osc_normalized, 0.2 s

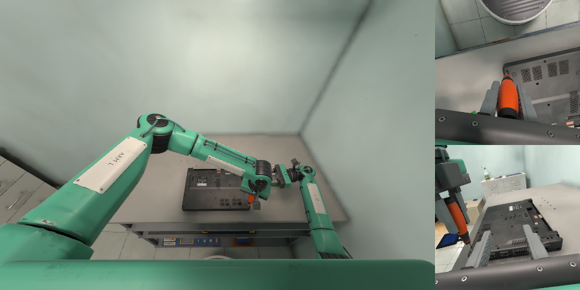R 525 -229 118, -1 99 -12, 100 1 0, 50. L 416 -154 119, 0 0 -100, 39 92 0, 26. Base. Head 0 46. Camera 135 -2 759, 69 0 -72, 0 -100 0

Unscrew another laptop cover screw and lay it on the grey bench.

[0.000, 0.000, 0.000, 0.000, 0.000, 0.000, 0.09, 0.000, 0.000, 0.000, 0.005, -0.005, 0.701, 1.00, 0.000, 0.000, 0.000, 0.000, 0.000]
